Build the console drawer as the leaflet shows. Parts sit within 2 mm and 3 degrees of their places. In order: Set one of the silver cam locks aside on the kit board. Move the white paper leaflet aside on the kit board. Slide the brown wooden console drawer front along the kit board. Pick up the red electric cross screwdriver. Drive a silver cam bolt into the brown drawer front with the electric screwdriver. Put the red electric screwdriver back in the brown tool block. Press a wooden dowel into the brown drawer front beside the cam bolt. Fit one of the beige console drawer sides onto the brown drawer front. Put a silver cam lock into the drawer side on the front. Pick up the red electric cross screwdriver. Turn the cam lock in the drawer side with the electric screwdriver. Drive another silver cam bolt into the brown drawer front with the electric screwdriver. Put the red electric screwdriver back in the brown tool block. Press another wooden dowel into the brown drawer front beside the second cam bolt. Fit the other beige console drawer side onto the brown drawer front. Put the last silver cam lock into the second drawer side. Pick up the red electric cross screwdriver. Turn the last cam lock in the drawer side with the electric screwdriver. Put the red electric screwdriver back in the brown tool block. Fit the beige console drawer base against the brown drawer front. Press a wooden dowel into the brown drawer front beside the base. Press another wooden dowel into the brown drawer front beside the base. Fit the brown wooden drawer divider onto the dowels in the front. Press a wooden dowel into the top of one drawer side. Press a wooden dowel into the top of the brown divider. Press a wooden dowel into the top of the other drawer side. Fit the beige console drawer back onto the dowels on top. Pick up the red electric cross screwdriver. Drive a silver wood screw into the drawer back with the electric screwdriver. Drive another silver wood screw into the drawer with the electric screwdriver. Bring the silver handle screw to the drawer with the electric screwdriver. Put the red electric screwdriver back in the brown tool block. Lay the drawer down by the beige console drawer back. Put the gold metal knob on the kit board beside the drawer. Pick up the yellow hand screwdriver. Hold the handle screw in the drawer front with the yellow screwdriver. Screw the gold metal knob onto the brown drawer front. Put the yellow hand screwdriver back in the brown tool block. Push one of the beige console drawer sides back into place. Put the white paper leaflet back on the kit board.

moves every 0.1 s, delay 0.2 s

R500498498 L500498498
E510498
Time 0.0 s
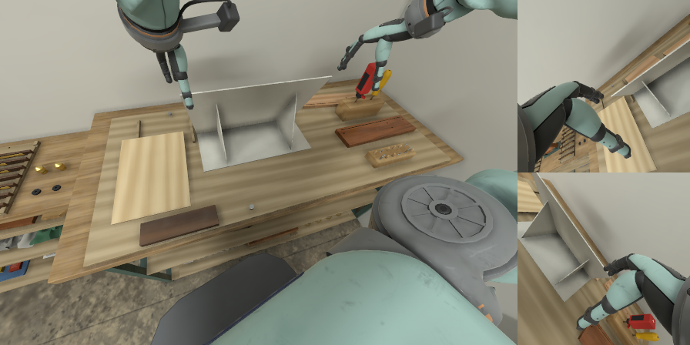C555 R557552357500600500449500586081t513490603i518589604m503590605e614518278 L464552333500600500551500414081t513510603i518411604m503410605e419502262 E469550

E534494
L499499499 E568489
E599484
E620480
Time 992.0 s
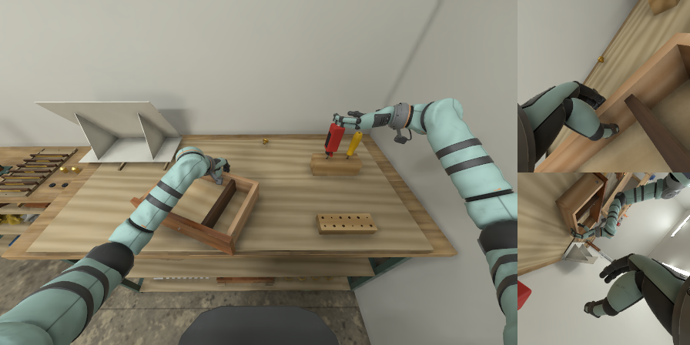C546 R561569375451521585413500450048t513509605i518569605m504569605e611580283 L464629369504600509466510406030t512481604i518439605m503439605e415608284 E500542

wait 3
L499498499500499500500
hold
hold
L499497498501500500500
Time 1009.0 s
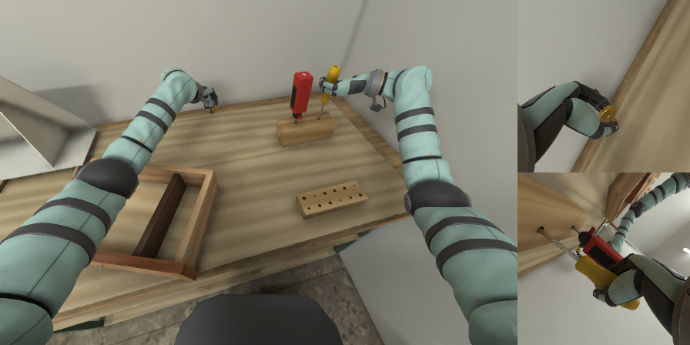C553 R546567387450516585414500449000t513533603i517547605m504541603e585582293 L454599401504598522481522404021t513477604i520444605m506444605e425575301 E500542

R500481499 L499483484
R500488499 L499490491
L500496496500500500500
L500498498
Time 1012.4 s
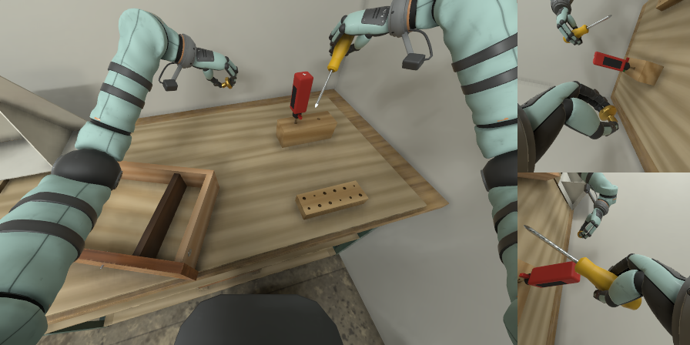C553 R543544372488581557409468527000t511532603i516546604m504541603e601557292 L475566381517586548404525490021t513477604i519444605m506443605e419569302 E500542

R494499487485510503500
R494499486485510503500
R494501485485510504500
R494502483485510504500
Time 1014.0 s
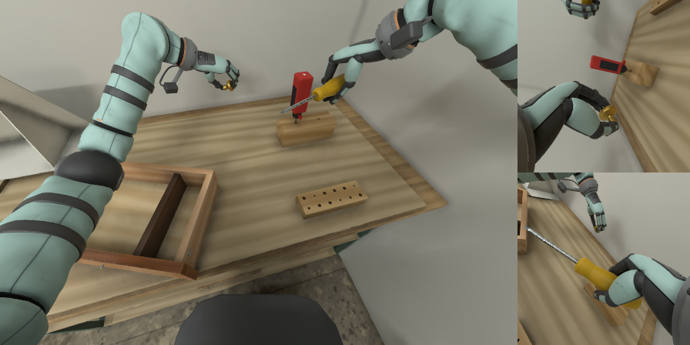C553 R535554341484598488445501584000t510532603i516546604m504541603e609542286 L475567381518586548403524494021t513477604i519444605m506443605e420570302 E500542

hold
B497501506
B493503516
B488505527
B483507537
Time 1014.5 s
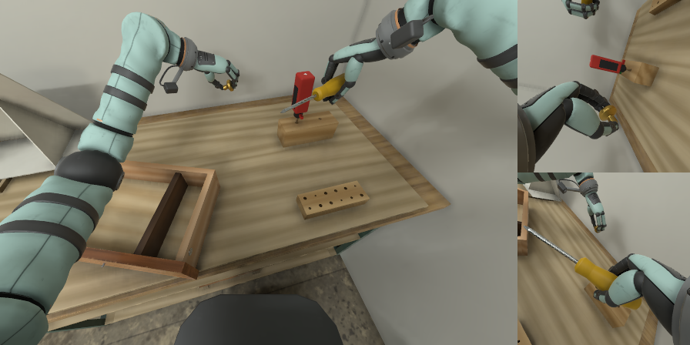C553 R535554340483598488445501583000t510532603i516546604m504541603e609541284 L475568380518586548403524494021t513477604i519444605m506443605e420569302 E500542

B478508546
B474509555
B471510563
B468511569
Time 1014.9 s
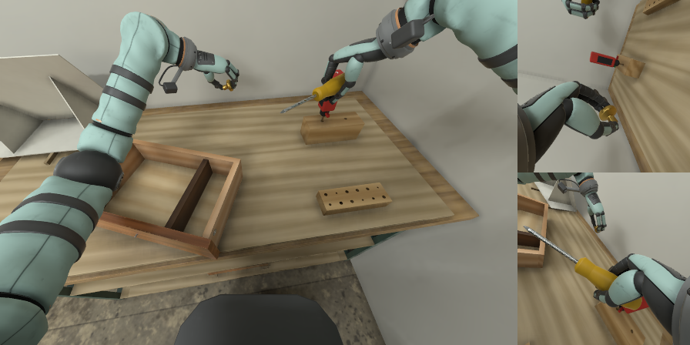C553 R535554340484598488445501583000t510532603i516546604m504541603e609541285 L475567380518586548403524494021t513477604i519444605m506443605e420570301 E500542

B466512573
B464512576
B464512578
B464513578
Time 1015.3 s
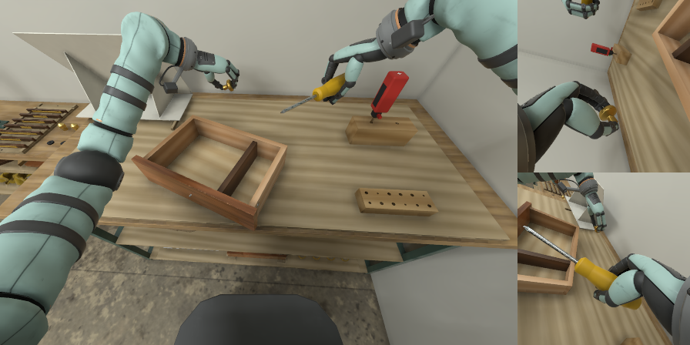C553 R535554340484598488445501583000t510532603i516546604m504541603e609541285 L475567380519586548403524494021t513477604i519444605m506443605e420570301 E500542

B465512575
B466511572
B469511567
B472510560
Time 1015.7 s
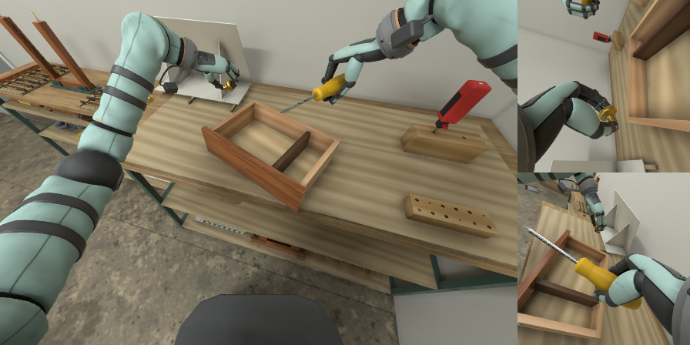C553 R535554340484598488445501583000t510532603i516546604m504541603e612541284 L475567380519586548403525494021t513477604i519444605m506443605e424570306 E500542

B476509553
B480507544
B485506534
B489504523
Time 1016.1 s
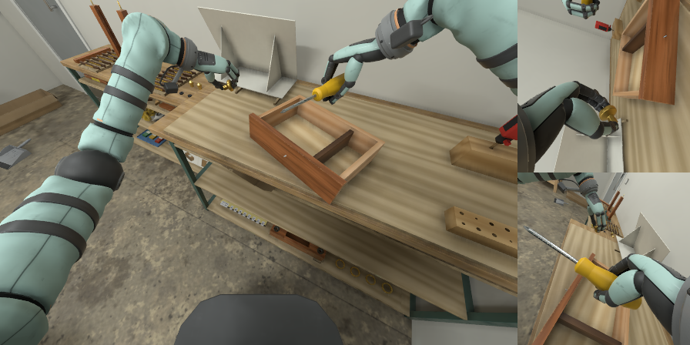C553 R535554341484598488445501583000t510532603i516546604m504541603e611542285 L475567381519586548403525494021t513477604i519444605m506443605e423570305 E500542

B494502512
hold
Rt504515495
Lt501483495i500510497m499509497
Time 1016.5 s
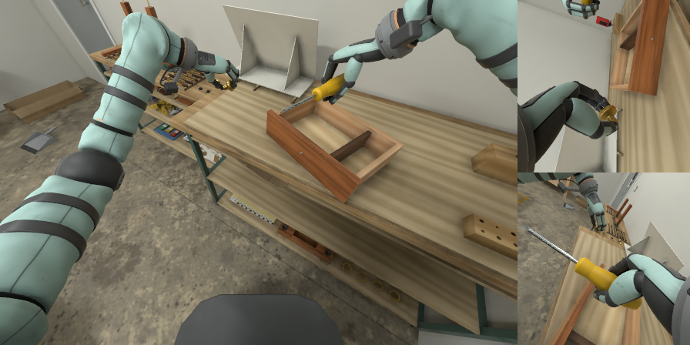C553 R535554341484598488445501583000t510532603i516546604m504541603e609542286 L475567381519586548403525494021t513477604i519444605m506444605e421570303 E500542

hold
L498497497
hold
hold
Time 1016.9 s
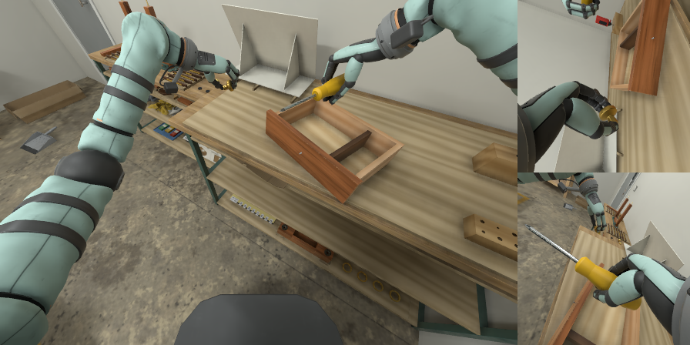C553 R535554340484598488445501583000t511532604i516546604m504541603e609541285 L475567380518586548403524494021t513477604i521444605m505444605e420569302 E500542

hold
R506507506 L499512500500502500500
R512515512 L498526500500505499500
R516520516 L497535501500506499500
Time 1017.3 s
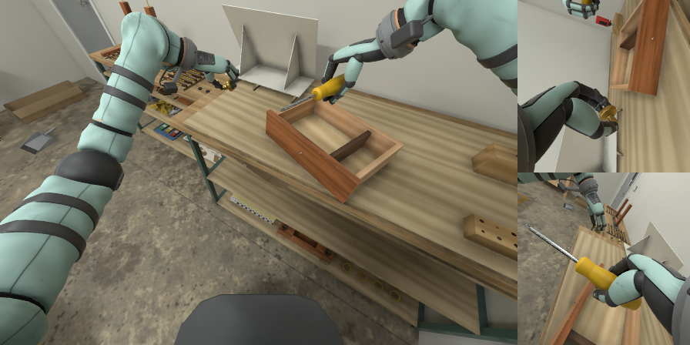C553 R535554341484598488445501583000t511532604i516546604m504541603e609542286 L475568381519586548403524494021t513477604i521444605m505444606e420570302 E500542

R517522518 L497539502501506500500
R518522518 L497541502501507499500
R518522518500500500500 L497540501500507499500
R517522518500499501500 L497539501500506500500
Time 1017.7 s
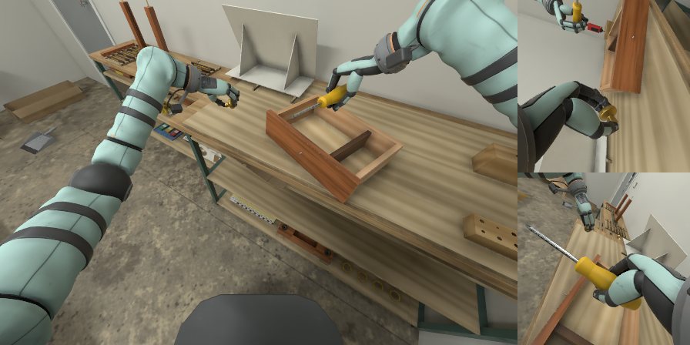C553 R542564349483598488445501583000t511532604i516546604m504541603e610547285 L474585382524585547403525503021t513477604i521444605m505444606e421576300 E500542

R517523518 L497536501501506500500
R518523518 L498527500501504499500
R518523518 L498518499500502500500
R517522517 L499513498
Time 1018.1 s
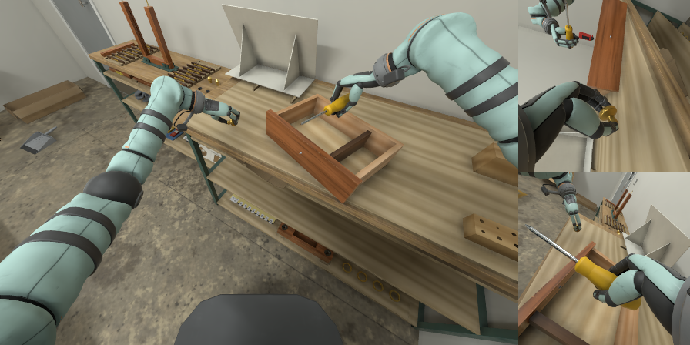C553 R550575357482598487444501583000t511532604i516546604m504541603e609554285 L473602383529585544404526513021t513477604i521444605m505444606e425581298 E500542

R517522517 L500511498
R517521518 L499510498
R516521517500500500500 L499508498
R513517513 L499505498
